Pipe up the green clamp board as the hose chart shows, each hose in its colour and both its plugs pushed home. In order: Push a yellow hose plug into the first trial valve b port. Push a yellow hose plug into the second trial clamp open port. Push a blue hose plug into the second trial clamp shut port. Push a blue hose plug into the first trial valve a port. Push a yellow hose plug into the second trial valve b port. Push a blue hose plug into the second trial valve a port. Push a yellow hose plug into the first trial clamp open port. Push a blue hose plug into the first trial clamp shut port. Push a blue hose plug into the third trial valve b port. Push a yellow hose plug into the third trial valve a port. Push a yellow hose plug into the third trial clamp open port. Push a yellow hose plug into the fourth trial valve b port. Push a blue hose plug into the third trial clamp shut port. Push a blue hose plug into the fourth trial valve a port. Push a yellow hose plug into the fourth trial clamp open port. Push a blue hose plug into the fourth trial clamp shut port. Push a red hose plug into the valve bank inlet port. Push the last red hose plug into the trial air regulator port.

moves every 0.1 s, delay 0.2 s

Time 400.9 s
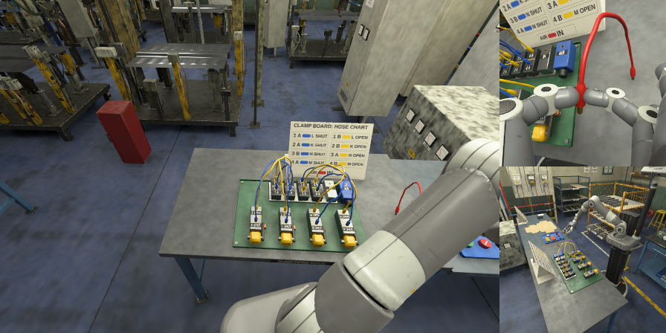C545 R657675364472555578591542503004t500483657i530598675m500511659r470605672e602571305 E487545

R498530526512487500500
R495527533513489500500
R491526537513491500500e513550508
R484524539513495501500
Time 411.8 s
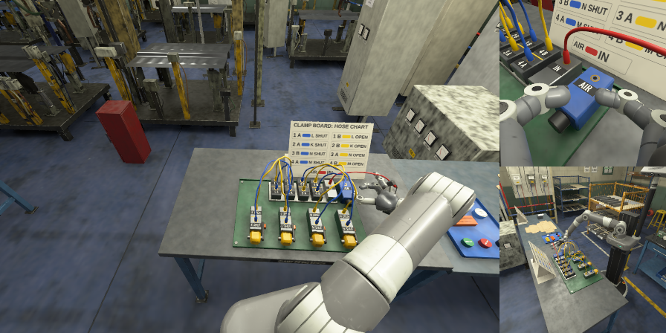C545 R629702402443534574580506559028t500473657i530626655m500525660r470624657e610606317 E487545

R522514470498500490500
R524510470496502489500i500499501
R524507470495504489500
R521504469494505490500
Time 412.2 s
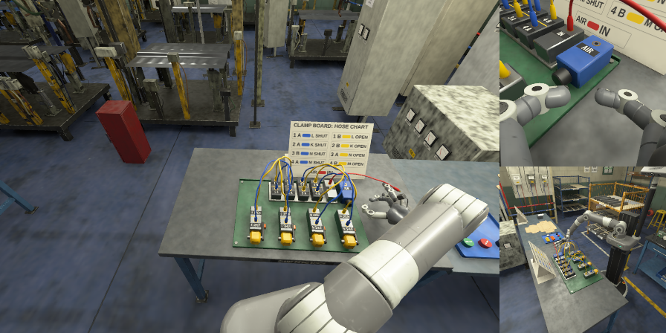C545 R638708389446543572580498560028t500473657i530625656m500525660r470624657e613605312 E487545

R518502466493505492500
R514499464491503494500e496479497
R509498462490502497500e495481499
R508496463490499498500
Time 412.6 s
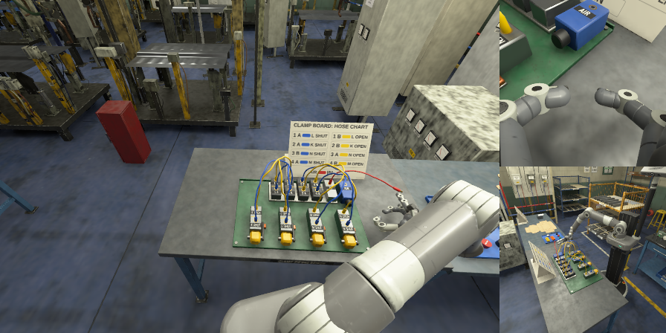C545 R647710374458557571583492555028t500473657i530625657m500525660r470624657e613595309 E487545

R511494465489496498500
R521491478491493496500
R530488495493490495500
R531487506495490495500
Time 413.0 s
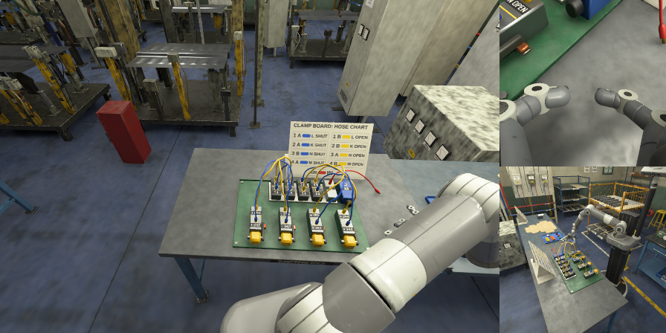C545 R652709358459568561582497558028t500473657i530625657m500525660r470624657e612591308 E487545

R527485510496491496500
R520486509497493497500
R514488508498495498500
R508493505
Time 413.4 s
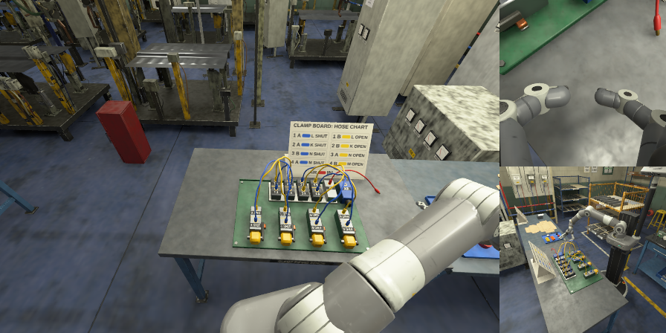C545 R663704359456575550573497568028t500473657i530625657m500525660r470624657e613597308 E487545

R503497502500500499500
hold
hold
hold
